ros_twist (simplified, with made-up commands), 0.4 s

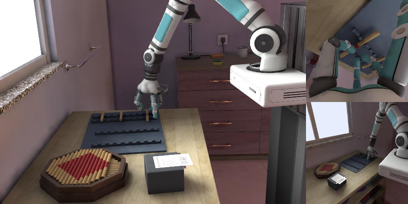R 497 -291 48, 17 -2 -98, 98 -11 18, 23, tips 0 -19 133, 112 -37 129, 11 16 133, -11 15 133, -112 -36 129. Base. Camera 649 1249 588, -11 -94 -31, -99 13 -4

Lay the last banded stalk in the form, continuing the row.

twist: {linear: {x: 0.001, y: 0.005, z: -0.002}, angular: {x: 0.00, y: 0.00, z: 0.00}}
gripper: {position: 0.023}
thumb: {thumb_x: 0.000, thumb_y: 0.000, thumb_z: 0.000}
index: {index_x: 0.000, index_y: 0.000, index_z: 0.000}
middle: {middle_x: 0.000, middle_y: 0.000, middle_z: 0.000}
ring: {ring_x: 0.000, ring_y: 0.000, ring_z: 0.000}
little: {little_x: 0.000, little_y: 0.000, little_z: 0.000}
cmd_vel: {linear: {x: 0.000, y: 0.000}, angular: {z: 0.000}}
